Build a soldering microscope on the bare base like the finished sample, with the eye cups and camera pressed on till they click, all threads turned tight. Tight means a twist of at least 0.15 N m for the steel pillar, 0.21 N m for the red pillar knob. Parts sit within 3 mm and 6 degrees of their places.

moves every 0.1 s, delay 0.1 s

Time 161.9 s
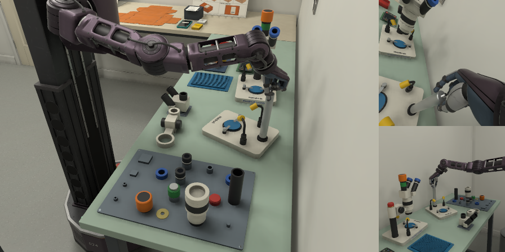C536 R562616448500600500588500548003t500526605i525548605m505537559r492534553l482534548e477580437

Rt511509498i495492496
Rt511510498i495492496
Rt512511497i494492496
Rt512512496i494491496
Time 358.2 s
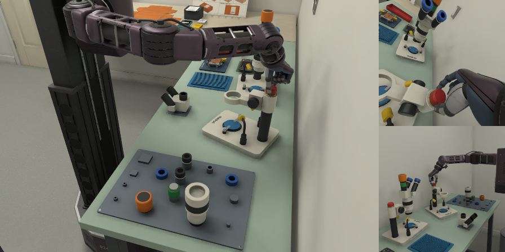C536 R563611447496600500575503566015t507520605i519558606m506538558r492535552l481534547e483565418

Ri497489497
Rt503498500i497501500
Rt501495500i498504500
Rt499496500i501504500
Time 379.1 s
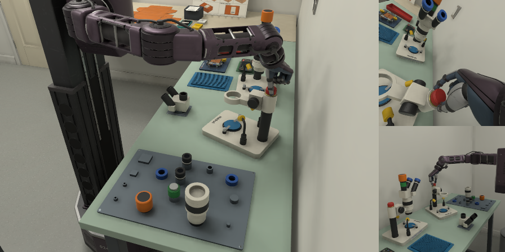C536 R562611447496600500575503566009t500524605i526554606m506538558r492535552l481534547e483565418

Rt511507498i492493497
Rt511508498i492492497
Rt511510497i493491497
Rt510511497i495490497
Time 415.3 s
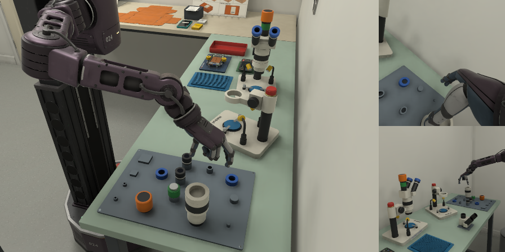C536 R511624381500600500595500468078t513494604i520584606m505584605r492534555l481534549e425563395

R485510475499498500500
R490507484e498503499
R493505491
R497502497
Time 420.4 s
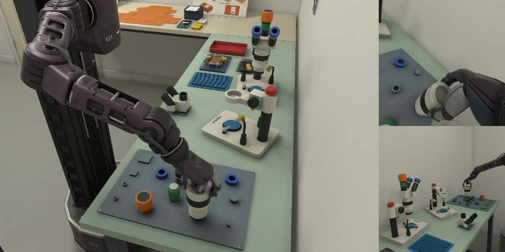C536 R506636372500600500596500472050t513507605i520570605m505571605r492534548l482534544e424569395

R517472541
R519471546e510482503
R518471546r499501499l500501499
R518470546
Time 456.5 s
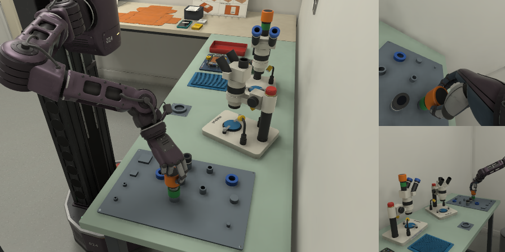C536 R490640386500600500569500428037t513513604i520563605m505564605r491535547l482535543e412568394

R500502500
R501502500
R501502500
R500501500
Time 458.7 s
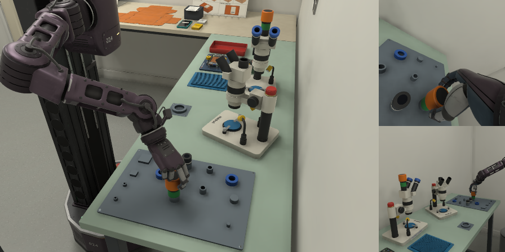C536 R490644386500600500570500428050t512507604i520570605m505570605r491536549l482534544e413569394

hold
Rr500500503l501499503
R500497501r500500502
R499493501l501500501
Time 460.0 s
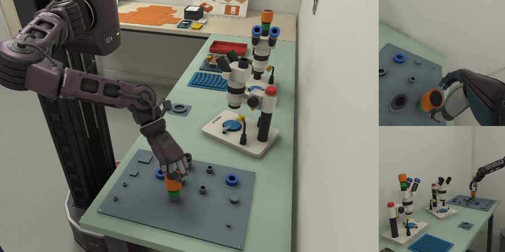C536 R490637386499600501569501428050t512507604i520570605m505571605r491534555l482532550e411567394

hold
Rt500512500i500488500m500488500
Rt500511500i500496500m500495500
Rt500503500i500496500m500495500
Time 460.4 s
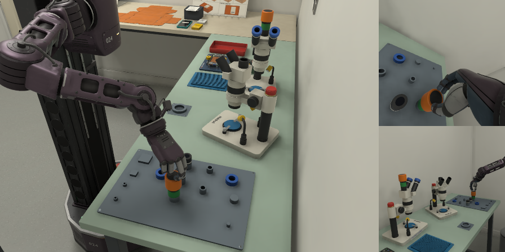C536 R490637386499600501569501428025t512519605i520557605m505558605r491534555l482532550e411567394

Rt500504500i500496500m500495500
Rt500503499i499498500m500497499
Rt502518495i498493498m500492497r500500499l500501499
Rt501506498i499498499m500497499r500499500l500501500
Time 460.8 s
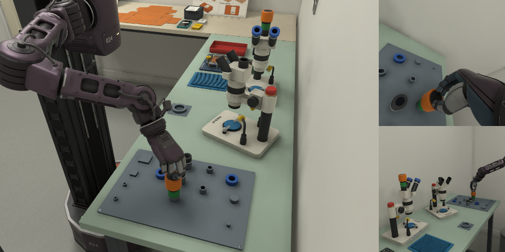C536 R490637386499600501569501428015t513525604i520554605m505553605r491534555l482532550e411567394

Rt501514495i499493498m499493498r500500498l500501499
Rt499497501i501501501m500501501r500500501l500500501
Rt500506498i500497499m500497499r500500499l500500499
Rt499489504i501504502m501505502r500500501l500500501
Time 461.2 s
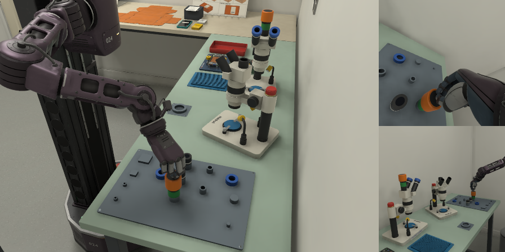C536 R490637386499600501569501428001t513536601i519549604m505548603r491534554l482533549e411567394

Rr500500501l500500501
hold
R500500501
R500502501
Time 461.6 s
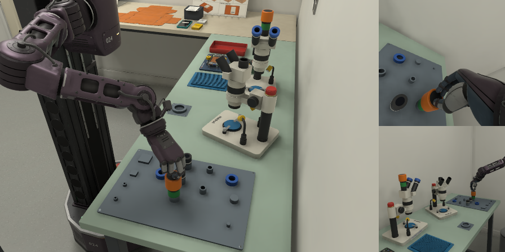C536 R490637386499600501569501428013t512527605i520552606m506552605r492534555l482533550e411567394

R500504501
R500505501
R500505501
R499507501
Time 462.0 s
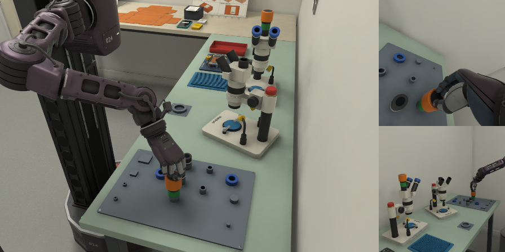C536 R490638386499600501570501428014t512526605i520552605m506552605r491534555l482533550e412568394

R499509501
R499510501i500501500
R499511500
R499511500m499501501
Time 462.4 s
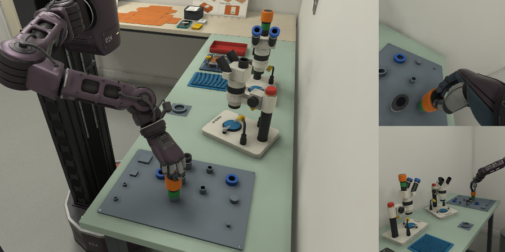C536 R490639386500600501570500428014t512526605i520552605m506552605r491534555l482533550e412568394

Rt501500500
hold
Ri501501501
Rt501500500
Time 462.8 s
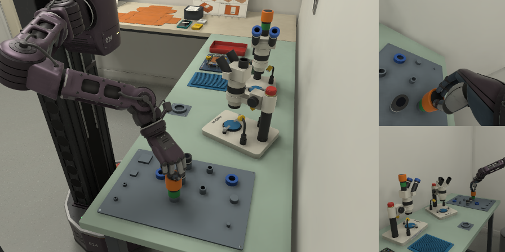C536 R490639386500600501570500428014t512526604i519552605m505552605r491534555l482533550e412568394

R499512500
Rm500501501
R498513500i501502500
hold
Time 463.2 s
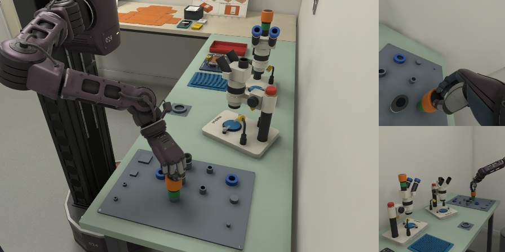C536 R490639386501600500570500428014t513526604i520552605m505552605r491534555l482533550e412568394

hold
R499513500m501502502
Ri501502501m501503502
hold
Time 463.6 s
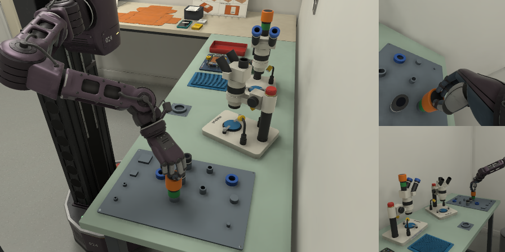C536 R490639386500600501570500428014t513525604i520552605m505552604r491534555l482533550e412568394

Ri501503501
R498514500t499501500
R498515500m500504503
R499516501
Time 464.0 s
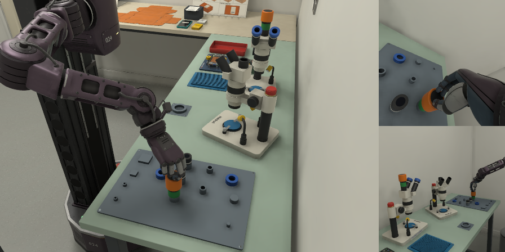C536 R490639386500600500569500428014t513526604i520553605m506552605r491534555l482533550e412568394

hold
Rt499500501
hold
Ri500502501
hold
R499515500t499485501i501515501m501517502
R499511500t500474499i500526499m501528500
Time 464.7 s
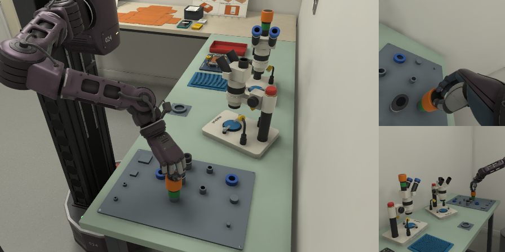C536 R490639386501600500569500428013t512527604i520553605m505553605r491534555l482533550e412568394

R499506500t500470499i501529498m501531499
R499501499i499527497m500527498
R500496499t500496499i499506499m500512499
R500492502t500505500i499494501m499494500
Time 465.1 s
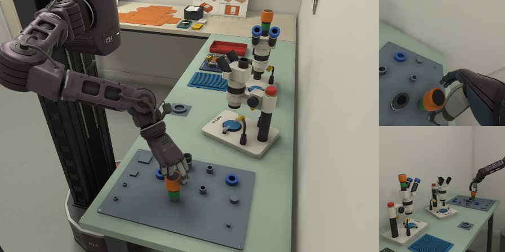C536 R490640386499600501569501428068t512501604i520581604m506582605r491534555l482533550e412568394

R500495503i500490502m500488501
Rt501504501i500493501m500490501
hold
R500500500
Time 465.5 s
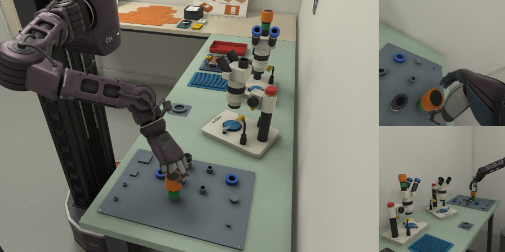C536 R490638386499600501569501428056t512505604i520574605m505574605r491534555l482533550e411568394

hold
hold
R500500501
R501501500
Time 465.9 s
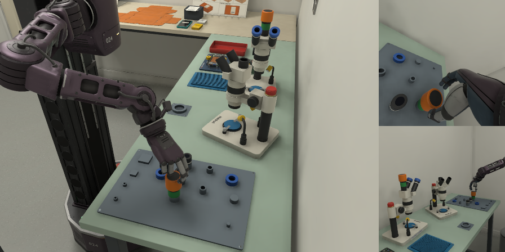C536 R490638386499600501569501428053t513506605i519573605m505572605r491534556l482533550e411568394

R500505500
R500510501
R500513501
R500512501
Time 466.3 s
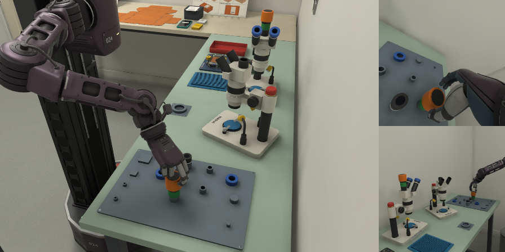C536 R490641386499600501569502428053t513506605i519573605m505572605r491534556l482533550e412568394

R500508501
R500504502
hold
hold
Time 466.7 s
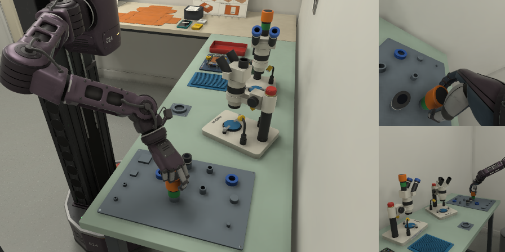C536 R490644386499600501569502428053t513506605i519573605m505572605r491534555l482533550e413569394

hold
Rt500504500i500494500m500495500
hold
Rm500495500
Rt500504500i500495500m500495500
Rt500504500i500495500m500495500
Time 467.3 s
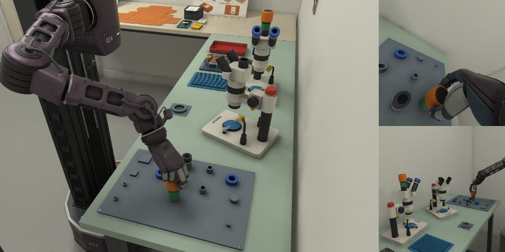C536 R490644386499600501569501428045t513510605i519567605m505568605r491534555l482533550e413569394

Rt500504500m500495500
Rt500500499i501500500m499500500
Rt500507499i500498500m500498499r500500499l501500499
Rt501515498i500495499m500494498r500500497l501500498
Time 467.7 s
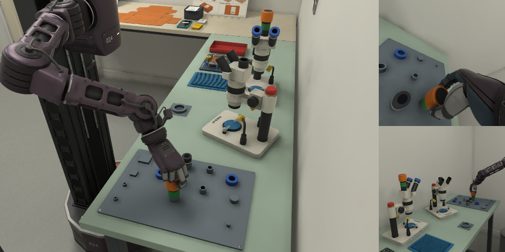C536 R490644386499600501569501428040t513511605i520564605m505564605r491534555l482533550e413569394

Rt501518497i499491499m500491498
Rl500500498
Rt501518497i499490499m500490498r500500498l500500498
Ri499490498r500500498
Rr500500498l501500498
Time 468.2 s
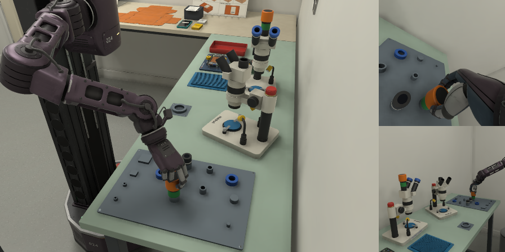C536 R490644386499600501569501428037t513514604i520563605m505564605r492534552l482533547e413569394

Rr500500498
hold
R499499501r500500498l500500498
hold
R499500501
hold
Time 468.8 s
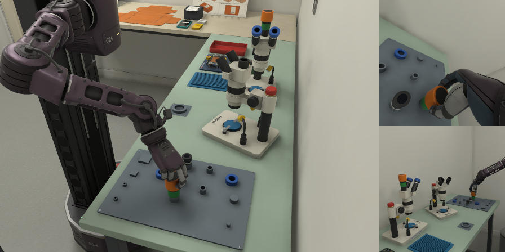C536 R490644386499600501569501428037t513513605i520563605m505564605r492534549l482533544e413569394

Rr500501499l500501499
hold
R500499501
R500497501
R500494501r500501499l500501500
R500488501
R500482502
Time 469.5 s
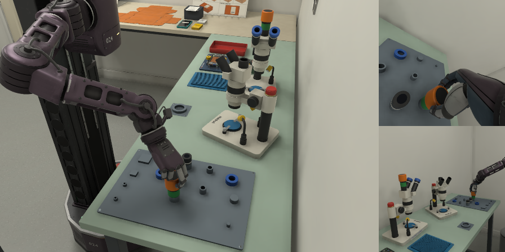C536 R490643386499600501569501428037t513513605i520563605m505564605r492535548l482535543e413569394

R502476505500499500500
R506472509500498500500
R512468517500496500500
R518465524500495500500
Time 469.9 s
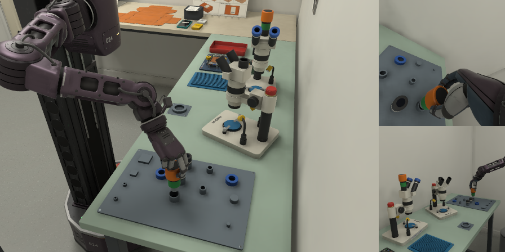C536 R491634387499600501570501429037t513513605i520563605m505564605r492535547l482535543e411567394

R522463530500494500500
R523462532500493500500
R523461533500492500500e522484503
R523461532500492500500e522480504
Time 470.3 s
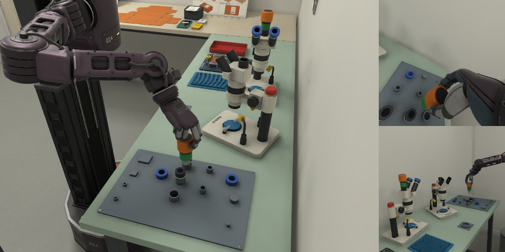C536 R499619399499600501576501435037t513513605i520563605m505564605r492535547l482535543e417563394

R523460532500493500500
R523461533500494500500
R523462534500494500500e526477510
R523464535500494500500e526468514
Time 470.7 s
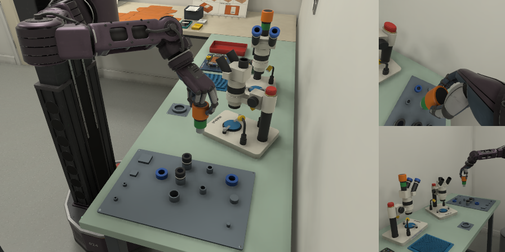C536 R509602412499600501583501444037t513513605i520563605m505564605r492535547l482535543e428555397

R523465535500494500500e526464518
R524466537500494500500e526463522
R525468538500495500500e527468525
R525470539500496500500e527469529
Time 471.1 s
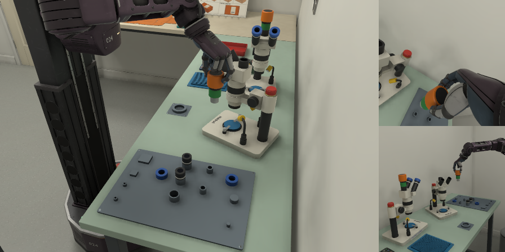C536 R519587427499600501587502452037t513513605i520563605m505564605r492535547l482535543e439540405

R525474541500496500500e527474530
R526477543500496499500e529482531
R527482544500496499500e530489531
R526487543500497500500e529492532
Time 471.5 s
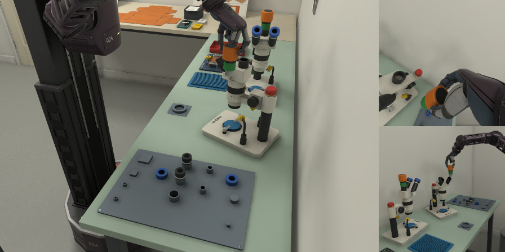C536 R530576444499600501590502457037t513513605i520563605m505564605r492535547l482535543e451529418

R523492539500497500500e524490533
R519496533e518491530
R512498522500499499500e512496520
R507500513e508500510
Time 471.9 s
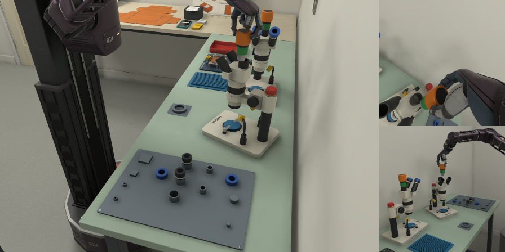C536 R540573460498600501592502461037t513513605i520563605m505564605r492535547l482535543e462525432

R502501506e504501503
Re501500501
hold
hold
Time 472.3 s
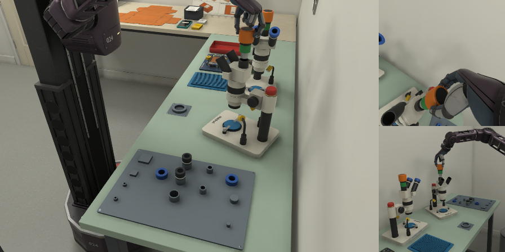C536 R542573464498600501592502461037t513513605i520563605m505564605r492535547l482535543e464525435

hold
hold
hold
R499498501
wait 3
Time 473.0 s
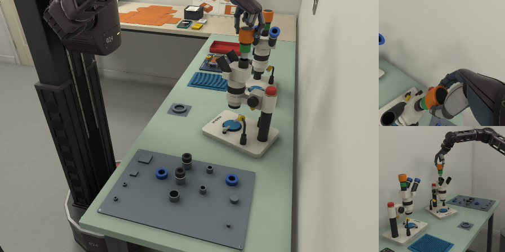C536 R542573463499600501592502461037t513513605i520563605m505564605r492535547l482535543e464525435

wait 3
R499500502t502519496i498491498r499501500
R499501503499499501500
R500502503
R500502503
R500502502
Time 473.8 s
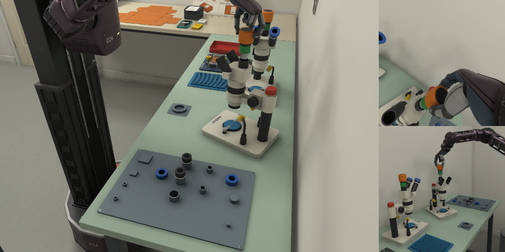C536 R542574464498600500592502462037t514513605i519563605m505564605r491536547l482535543e464526435

R499502501
R499501500
hold
R499501501
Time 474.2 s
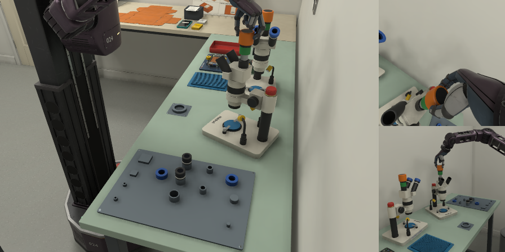C536 R543575464498600500592502462037t514513605i519563605m505564605r491536547l482535543e465526435

R499502502
R499503502
R499504502
R499505502
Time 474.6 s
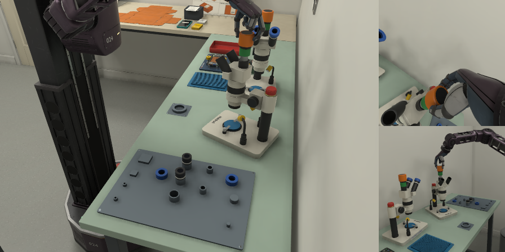C536 R543576464498600500592502462037t514513605i519563605m505564605r491536547l482535543e465527435

R499505502
R499505502t500519496
R499505502
R499504502
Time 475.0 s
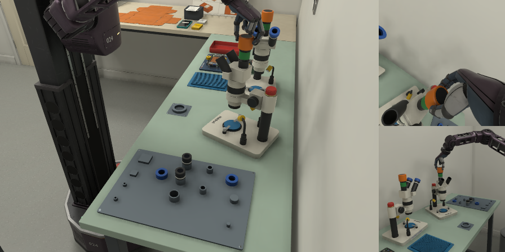C536 R543579464498600500592502462037t513513605i519563605m505564605r491536547l482535543e465528434

R499503502
R499502502
hold
hold
R499499501
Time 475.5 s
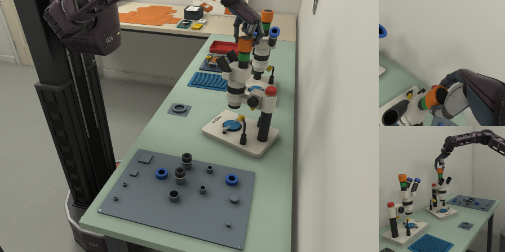C536 R542580464498600500592502462037t513514605i519563605m505564605r491536547l482535543e466528434

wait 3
R500500502t500511498i500494499m500494498
Rt500502500i500499500m500499500
Rt500498500i500502500m500502500
Rt500497500i500504500m500504500
Rt500493500i500508500m500508500r500499501l500499501
Rt500492500i500509500m500509500r500500503l500500502
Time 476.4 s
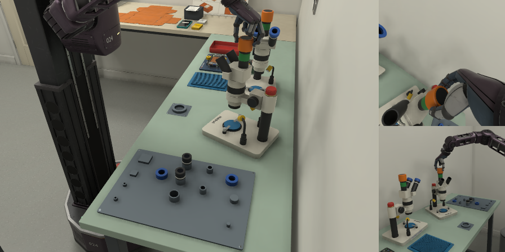C536 R543580464498600500592502462042t513511605i519565605m505566605r491536547l482535543e466528434

Rt500494500r500499505l500499503
Rt500498500m500503500r500499503
Rr501498504l501498504
hold
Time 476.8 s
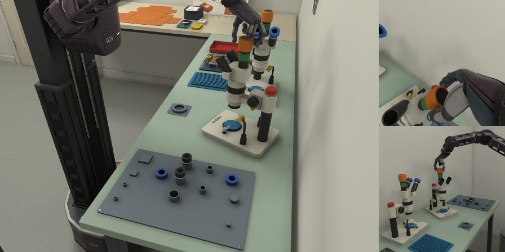C536 R543580464498600500592502462057t513504605i519574605m505574605r491535551l481534546e466528434

R499498501
R499497501r500500502l500500502
R499493501
R499487502
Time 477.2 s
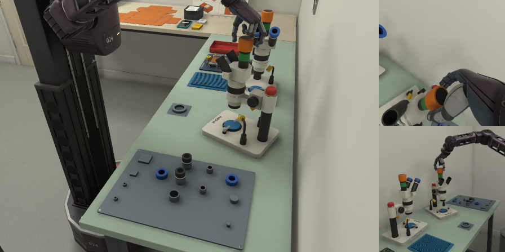C536 R543579464498600500592502462057t513504605i519574605m505574605r492533554l482533549e466528434

R499484502
R499486502
R499490502
hold
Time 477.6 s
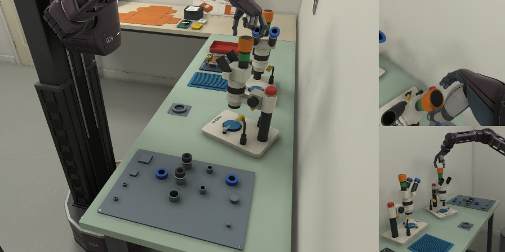C536 R543574464498600500592502462057t513504605i519574605m505574605r492534555l482533550e465527435

hold
hold
hold
R497500494500499500500t500503500i500497500m500496500
R494501485500498500500m500498500
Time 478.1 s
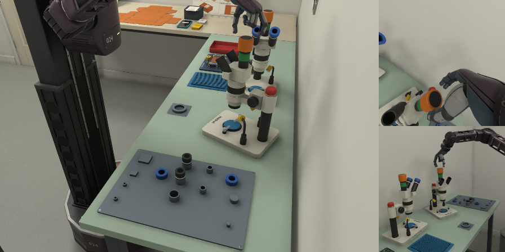C536 R542573464498600500592502462057t513504605i519574605m505574605r492534555l482533550e465526435

R491507473500495500500t500509500i500494501m500495500r500500498l500500498
R489514464500493500500t500502500i500498500m500499500r499500500l501500500e482510470
R489524460500492500500t500508499i500495500m500495499r500500499l500500499e481514469
R490531462500492499500t500498500i501501500m500501500r500500501l500500501
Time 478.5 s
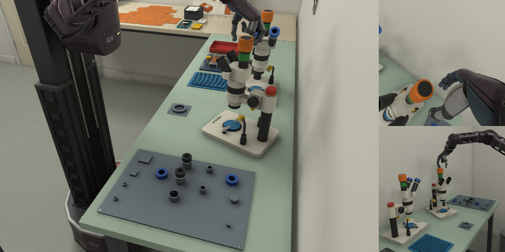C536 R540576453498600500595502468047t513510605i519569606m505570605r492534554l482533549e460529426

R492537466500493499500m500501500
R493542468500494500500
R494545470500495500500
R495546472500496500500e491524484
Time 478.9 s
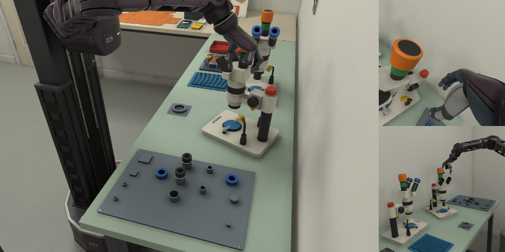C536 R536592437498600500598502478048t513509605i520570606m505570605r492534555l482533550e453539414

R495545473499497499500
R496546474
R495548475
R496547475500501500500
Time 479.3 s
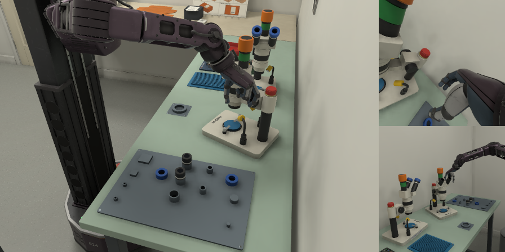C536 R535612425499600500598501483049t513508605i520570606m505571605r492534555l482533550e450550408

R496547475500502499500
R496547475500503499500
R495547475500504499500
R495545476500505500500
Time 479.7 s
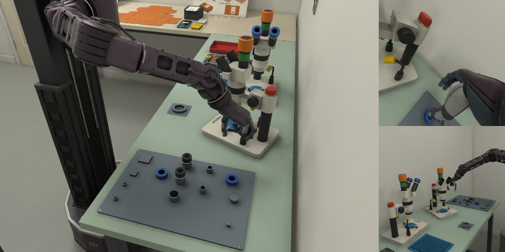C536 R533633414499600500598501480049t513508605i520570606m505571605r492534555l482533550e450562405

R495539478500505500500
R496532482500505499500
R497521488499504499500
R498512494
